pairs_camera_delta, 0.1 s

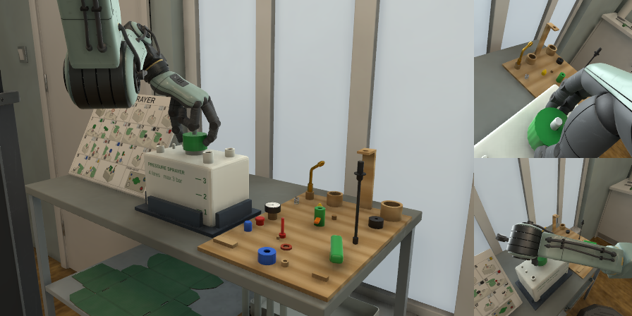R -104 -53 1003, 6 92 39, 94 8 -34, 52, tips 19 21 149, 31 92 150, 8 93 150, -14 51 68. Base. Camera 385, -1 -97 -24

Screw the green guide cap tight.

position x=-1 y=+0 z=+0 rotation rx=+0.0 ry=-0.5 rz=-0.2 grip=+1 thumb thumb_x=+0 thumb_y=-1 thumb_z=+0 index index_x=+0 index_y=+1 index_z=+0 middle middle_x=+0 middle_y=+1 middle_z=+0 ring ring_x=+0 ring_y=+0 ring_z=+1 | base forward=+0 left=+0 turn_left=+0.0
